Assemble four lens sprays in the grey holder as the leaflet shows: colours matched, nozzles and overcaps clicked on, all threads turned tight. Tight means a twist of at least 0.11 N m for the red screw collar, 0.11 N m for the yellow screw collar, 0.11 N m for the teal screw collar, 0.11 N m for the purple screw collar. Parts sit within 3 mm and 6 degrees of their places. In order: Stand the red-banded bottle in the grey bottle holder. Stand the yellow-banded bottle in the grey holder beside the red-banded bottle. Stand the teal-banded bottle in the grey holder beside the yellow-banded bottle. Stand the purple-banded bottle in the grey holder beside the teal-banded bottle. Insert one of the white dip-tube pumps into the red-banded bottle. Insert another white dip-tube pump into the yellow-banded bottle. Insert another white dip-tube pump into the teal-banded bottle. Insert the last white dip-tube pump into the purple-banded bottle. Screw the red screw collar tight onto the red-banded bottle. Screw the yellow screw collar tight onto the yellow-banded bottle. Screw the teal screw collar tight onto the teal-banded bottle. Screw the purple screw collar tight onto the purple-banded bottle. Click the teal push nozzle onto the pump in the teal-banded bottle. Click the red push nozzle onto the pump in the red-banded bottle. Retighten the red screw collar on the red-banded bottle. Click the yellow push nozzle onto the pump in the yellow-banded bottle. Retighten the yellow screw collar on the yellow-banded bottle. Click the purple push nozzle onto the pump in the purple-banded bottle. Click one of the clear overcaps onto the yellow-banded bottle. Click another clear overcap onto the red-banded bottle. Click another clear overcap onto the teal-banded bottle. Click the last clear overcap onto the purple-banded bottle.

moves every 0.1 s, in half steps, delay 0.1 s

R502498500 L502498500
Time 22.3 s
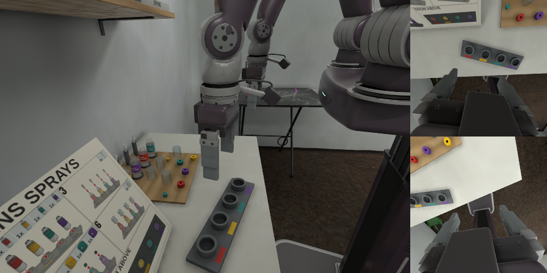C526 R543561430499600500536500593094e580444435 L510564342501600500537500593094e544446347

B500498496
B502494486
B504489472
B505484458
R503500509 B505479447
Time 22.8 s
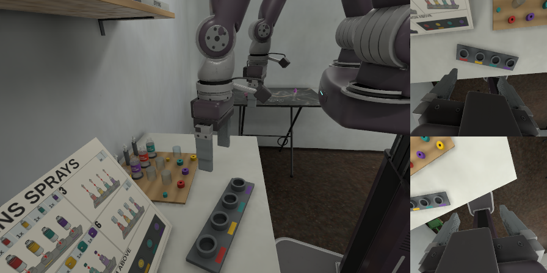C526 R546561437499600500542500591094e582444440 L507564351501600500542499591094e542446353

B506476438
B507473432
B508472428
L504498500 B507472428
B507473430
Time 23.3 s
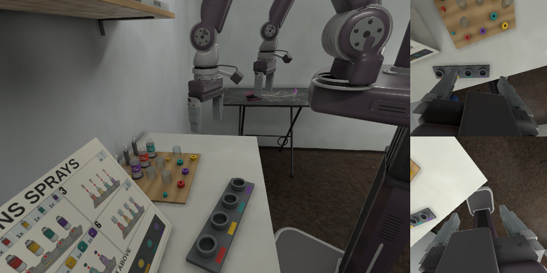C526 R563561470499600500563500578094e597444462 L504564397501600499564500577094e538446387

B507475436
B506478444
B504482455
B503487467
B502493481
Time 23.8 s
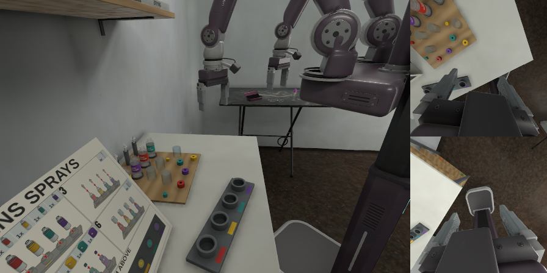C526 R583561494499600500578501562094e616444479 L510564435501600499579500562094e541446420

hold
hold
hold
hold
hold
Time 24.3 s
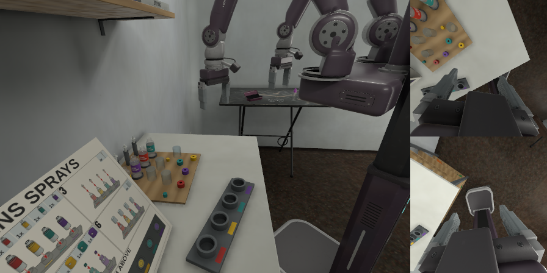C526 R585561495499600500579500561094e619444481 L510564437501600499580499560094e542446424

hold
hold
hold
hold
R502506499e500508500 L502506499e500508500
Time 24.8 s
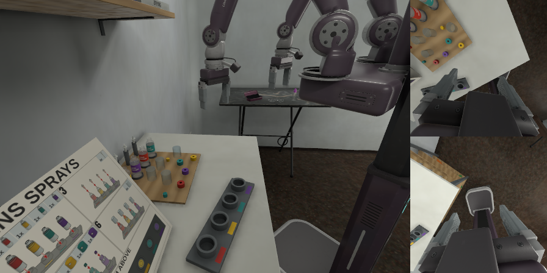C526 R585561495499600500579500561094e619444481 L511564438501600499580500560094e542446424

R504522501e500524500 L504522501e500524500
R504536501e500538500 L504536501e500538500
R502542499e498544501 L502540499e498542501
R502540499e500542500 L502538499e500540500
R502528499e502532499 L504528499e504532499
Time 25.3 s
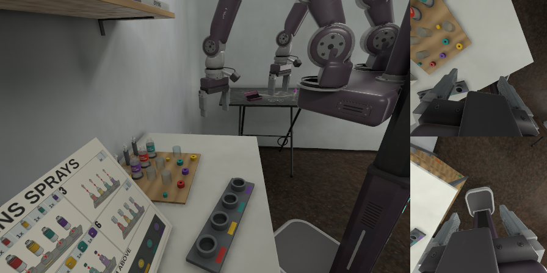C526 R585570495499600500579500561094e619452481 L511572438501600499580500560094e542453425

R504512499e502516499 L504512499
hold
hold
hold
hold
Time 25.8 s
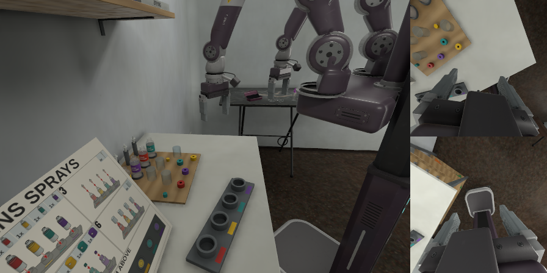C526 R585573495499600500579500561094e619456481 L511575438501600499580500560094e542457424

E502499
E519493
E548481
E579469
E599461
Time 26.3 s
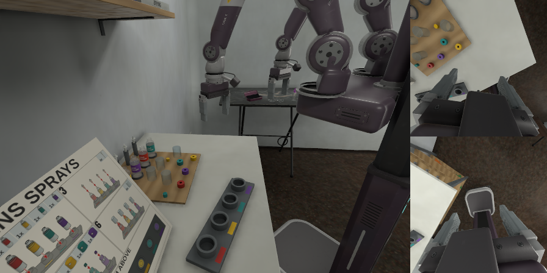C526 R585573495499600500579500561094e619456481 L511575438501600499580500560094e542457424

E599461
E578469
hold
hold
hold
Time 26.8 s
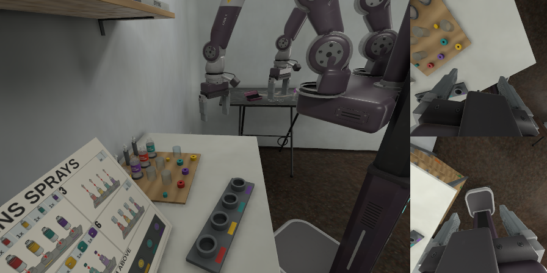C526 R585573495499600500579500561094e619456481 L511575438501600499580500560094e542457424

R502498500
hold
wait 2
L480488496502496502500
L455480490503490505500
L436490484507484506500
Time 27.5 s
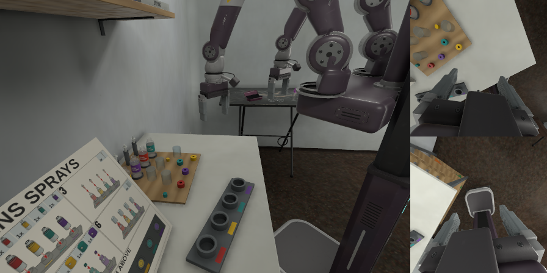C526 R585573495499600500579500561094e619456481 L509574438500600500579500561094e542457424

L429504481509478508500
L430510481508470510500
L440512483508466510500
L450510485506466510500
L454510486504466509460
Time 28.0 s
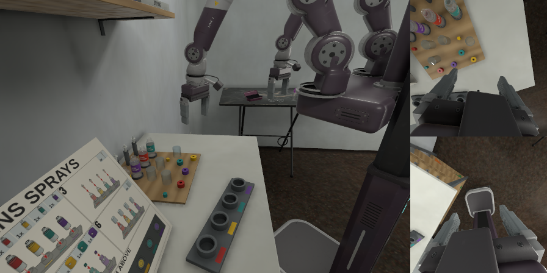C526 R585573495499600500579500561094e619456481 L490576433493600506563499578094e534462419

L454510486504466511460
L454510486506466511468
L452510486506466511500
L448510485503468513500
L436512482502470517500
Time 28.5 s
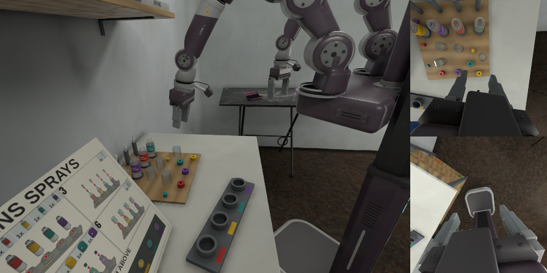C526 R585573495499600500579500561094e619456481 L476579430482598507534499594051e529467417

L425516480504476519500
L415520478504484519500
L409524476504490521500
L410526479502492519500
L420528481501494515500
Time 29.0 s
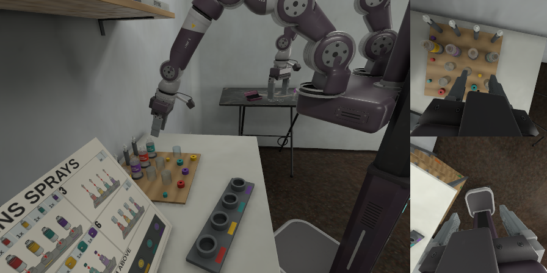C526 R585573495499600500579500561094e619456481 L454585425466594506515500599051e520478415

L441528487499496512500
L465524492500498508500
L485512495
L498502498
hold
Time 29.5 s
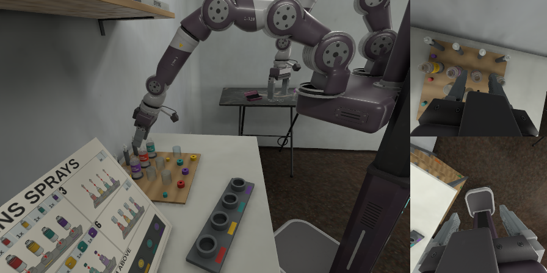C526 R585573495499600500579500561094e619456481 L440592422458591505511500599051e513490413

hold
hold
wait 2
L504496499
hold
L504496501
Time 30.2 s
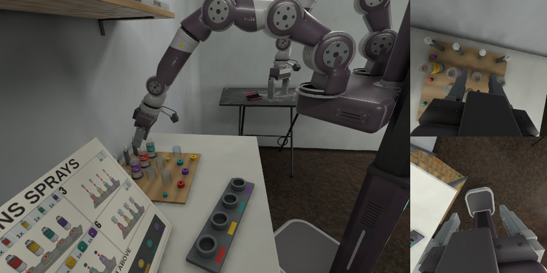C526 R585573495499600500579500561094e619456481 L440592421458591505511500599051e513490413

hold
hold
L506506499
L511516498
L508532500
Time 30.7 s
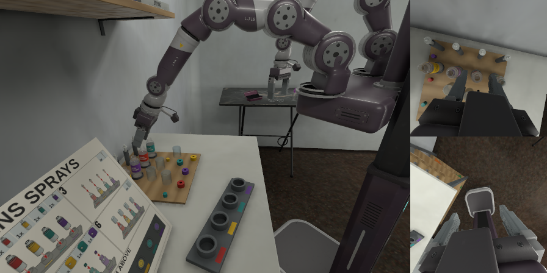C526 R585573495499600500579500561094e619456481 L440593422458591505511500599051e513491413

L504544499
L504544499
L502536500
L502522500
L504508501
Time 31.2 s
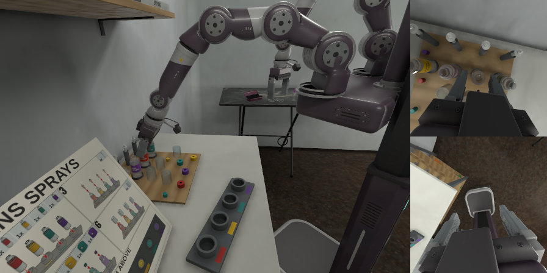C526 R585573495499600500579500561094e619456481 L441604422458591505511500599051e511499414

hold
hold
L502496498
L502496498500500500478
hold
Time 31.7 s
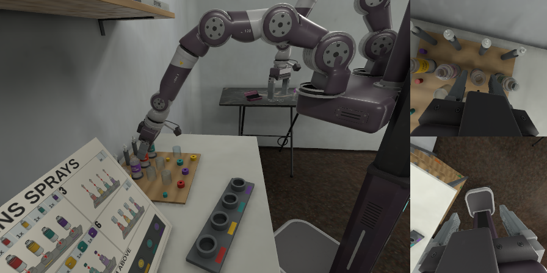C526 R585573495499600500579500561094e619456481 L441605422458591505511500599051e511500414

L502498500
hold
hold
hold
L504468499
L508440491500498500500
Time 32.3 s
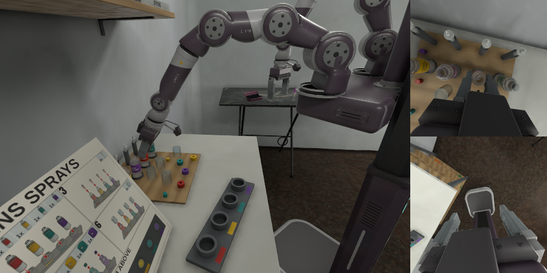C526 R585573495499600500579500561094e619456481 L441605422458591505511500599031e511500414

L523430468500494500500
L541434443500490500500
L553454424500486500500
L560480411500482500500
L563494405500478500500
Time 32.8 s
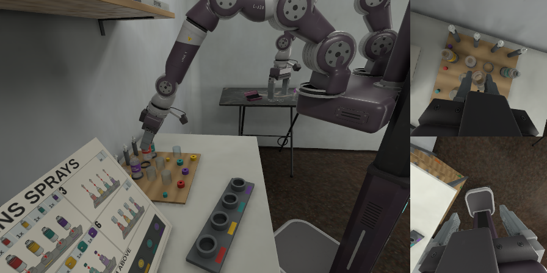C526 R585573495499600500579500561094e619456481 L450590408457590501503500600031e517483408

Re502500500 L563500405500478500500e512472452
L566502404500478500500e513478448
Re502500500 L566502402500478500500e516482444
L569502400500476498500
L567502400498474498500
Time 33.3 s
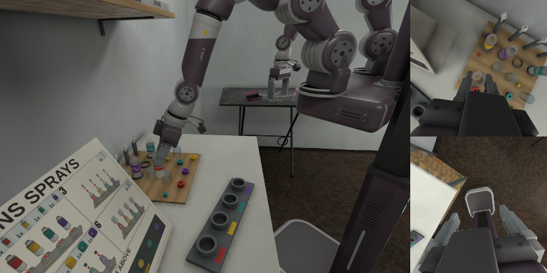C526 R585573495499600500579500561094e619456481 L467590383458590493482499598031e522476395

L566502402498472500500
L566502404498472500500
L568502404500472500500
L566500404500472500500
L568502404498470500500
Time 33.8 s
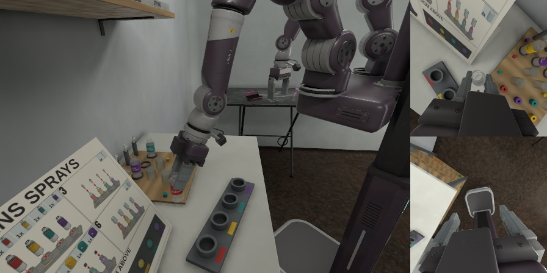C526 R585573495499600500579500561094e619456481 L484591357461591483458499591031e528474380

L567502406498470500500
L562504411498472500500
L556508420498476500500
L544514440498482500500
L528516463498486500500
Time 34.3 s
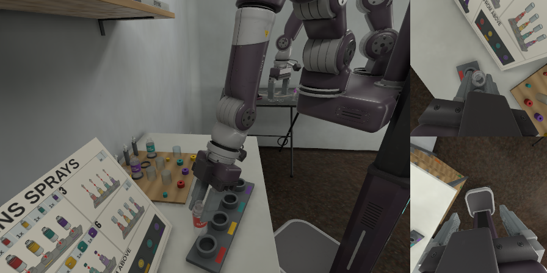C526 R585573495499600500579500561094e619456481 L499593334467591474437499578031e537475366

L516510483
hold
L502498498500500500500
hold
hold
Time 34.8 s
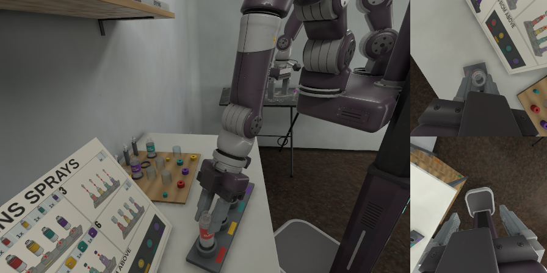C526 R585573495499600500579500561094e619456481 L502596331468591472434500575031e538478362

L501506506
L499516512
L500526510
L501530504
L502528500
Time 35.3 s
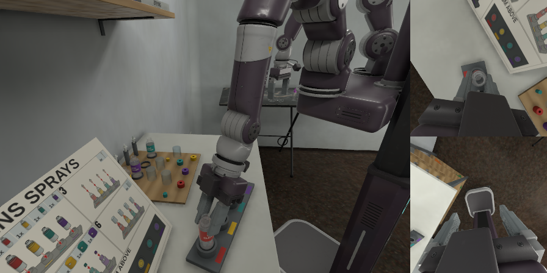C526 R585573495499600500579500561094e619456481 L502600332468591472434500575031e536481362

L504524501
L504512501
hold
hold
hold
L502502500500500498513
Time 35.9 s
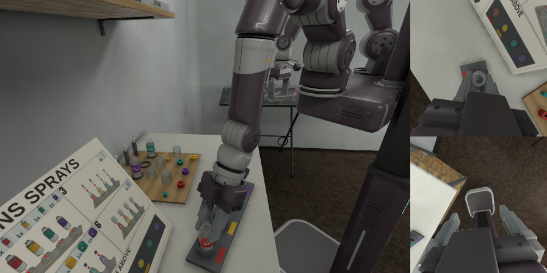C526 R585573495499600500579500561094e619456481 L502604332468590472434500575031e535485361

hold
hold
L502496500
L502482500
L502458502
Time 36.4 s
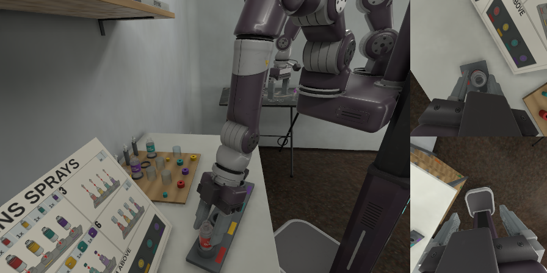C526 R585573495499600500579500561094e619456481 L502605332469591472434500575044e534485361

L494438509500504500500
L479428522500510500500
L459440540500516500500
L438464558500522500500
L428484568502526500500
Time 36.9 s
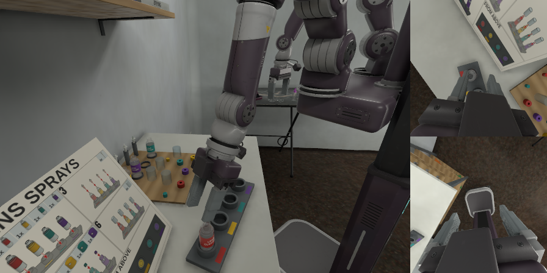C526 R585573495499600500579500561094e619456481 L497590337467591474439500580044e537473368

L427494574502526500500
L428498577500524502506
L430498579500524502500
L429498581502524500500
L428500579502524500500
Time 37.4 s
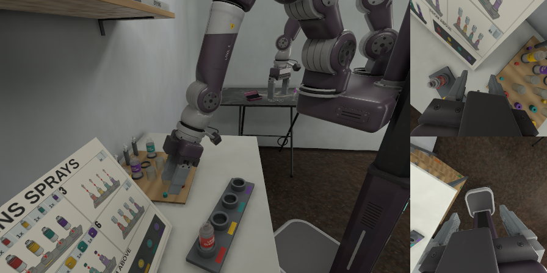C526 R585573495499600500579500561094e619456481 L477588356461591482459500591050e529474379

L425500574500522502500
L425498572500520502500
L424498569500518502500
L421498565502518500500
L416500556502514500500
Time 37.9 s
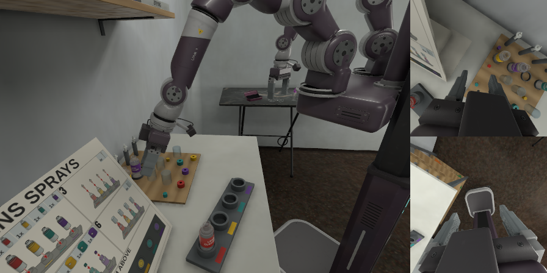C526 R585573495499600500579500561094e619456481 L457588375459591490478501598050e520479390

L417504545502512502500
L429508534500510502500
L450516522
L473516511502502502500
L491508504
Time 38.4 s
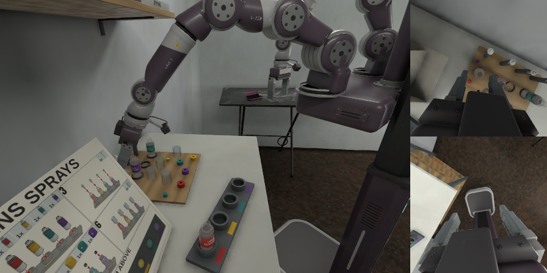C526 R585573495499600500579500561094e619456481 L437591386459591494487501599050e512492396

hold
hold
hold
L504506499
L508516500
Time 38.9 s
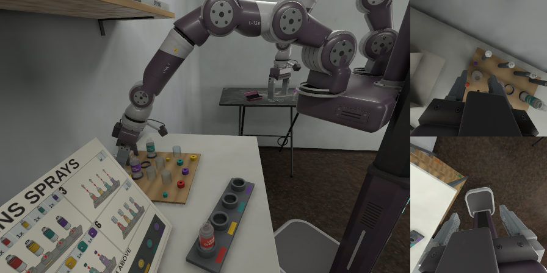C526 R585573495499600500579500561094e619456481 L435592387458591495488500599050e512494396

L506532501
L504544501
L502544500
L502538498
L502522498
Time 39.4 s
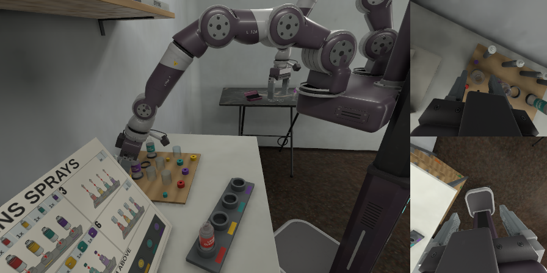C526 R585573495499600500579500561094e619456481 L436602387458591495488500599050e510501396

L504506501
L504498501
hold
hold
L502498500500500500479
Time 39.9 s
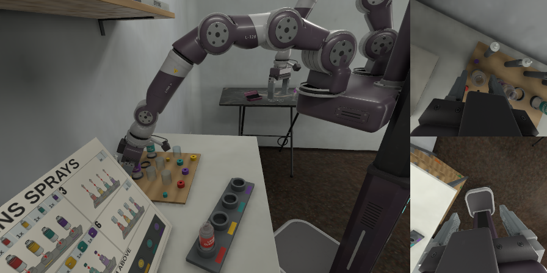C526 R585573495499600500579500561094e619456481 L436605387458591495488500599050e509504396

hold
hold
hold
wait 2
L505470497
L513444495
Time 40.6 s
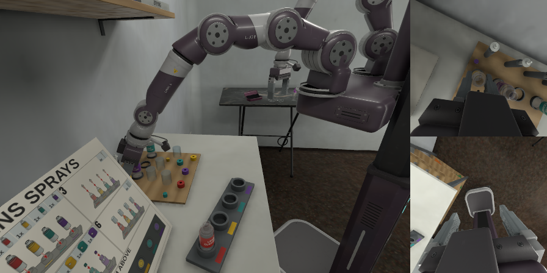C526 R585573495499600500579500561094e619456481 L436605387458591495488500599031e509504396

L543444481500496500500
L575460463500490500500
L592478454500486500500
L598490452500486500500
L601494450500486498500
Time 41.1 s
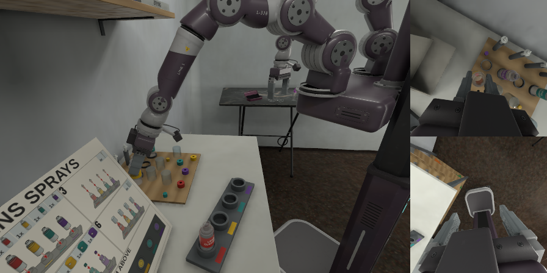C526 R585573495499600500579500561094e619456481 L450595380458590493482500598031e516487392

L601496448500484498500
L601496448500482500500
L601494448500482500500
L603494449500480498500
L603494449500478498500
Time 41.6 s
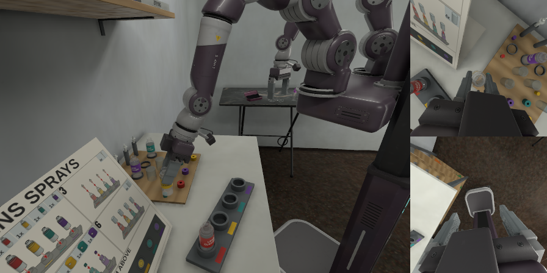C526 R585573495499600500579500561094e619456481 L476593367459590487468499595031e526477384

L601496448498476498500
L601498450498476498500
Re502500500 L594502455498476500500e527492459
L582510460500478500500
L555520473500484500500
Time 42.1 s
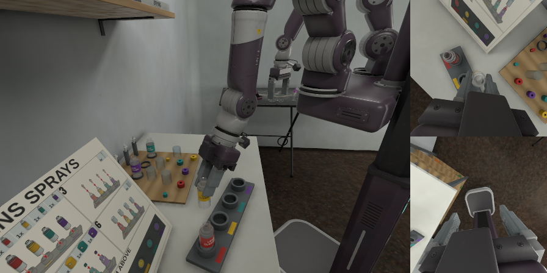C526 R585573495499600500579500561094e619456481 L502593354463591478448500586031e535472374

L532528486498490498500
L513518495
hold
hold
hold
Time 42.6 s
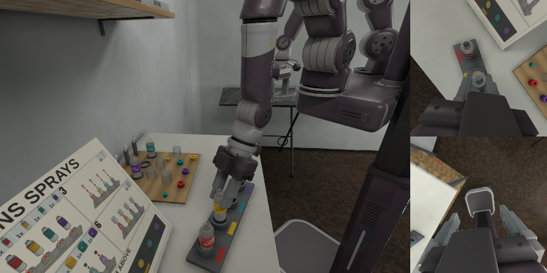C526 R585573495499600500579500561094e619456481 L510598350466591475442500581031e536476369

L502500500
L502504502
L502516502
L502526502
L502528500
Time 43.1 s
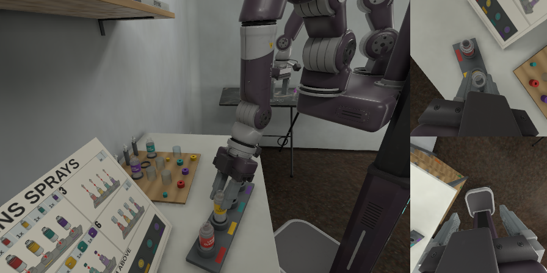C526 R585573495499600500579500561094e619456481 L510600350466591475442500581031e535478368

L502524500
L504512501
L503502503
L503502503
hold
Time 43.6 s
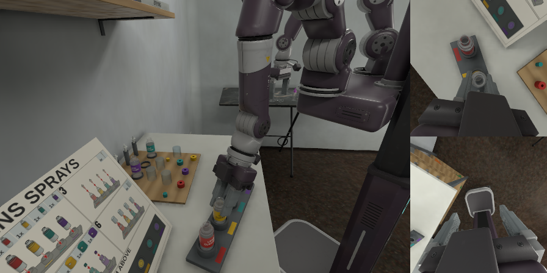C526 R585573495499600500579500561094e619456481 L510604350465590475442500581031e533483367

L503502503502500500513
hold
hold
hold
L502492500
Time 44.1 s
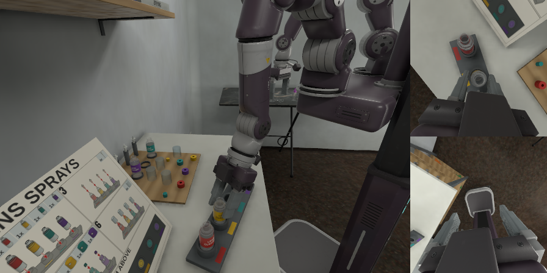C526 R585573495499600500579500561094e619456481 L510605350465591476442500581044e533483367

L502470500
L500446502
L491430514500504500500
L479428530500512500500
L460452553500522500500
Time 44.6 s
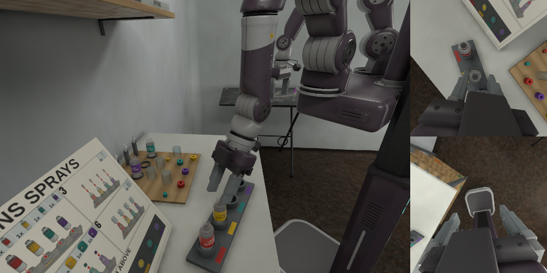C526 R585573495499600500579500561094e619456481 L508593352465590476444500583044e537474371

L443480576500528500500
L435494584500530500500
L434498586500532500500
L436498587502532500500
L438498587502530500506
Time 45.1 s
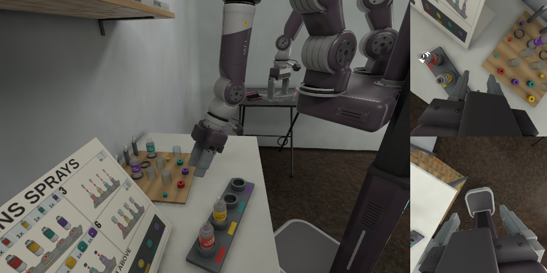C526 R585573495499600500579500561094e619456481 L493589373460591486468501595044e533469385

L438498587502528500500
L438498587502526500500
L437498585502526502500
L437498585502524502500
L436498587502522500500
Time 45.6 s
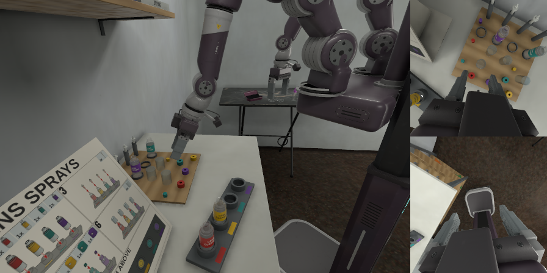C526 R585573495499600500579500561094e619456481 L475589396458591496492500600050e526471399

L438498587500522500500
L438498587500522502500
L438498587502520502500
L440496587502518500500
L440498587502516500500
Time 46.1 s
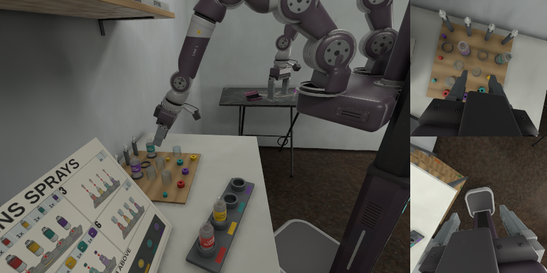C526 R585573495499600500579500561094e619456481 L458589419458591504511500599050e521477411

L443500586502514502500
L449504577500514502500
L463512556500510502500
L478520534502506502500
L490514516
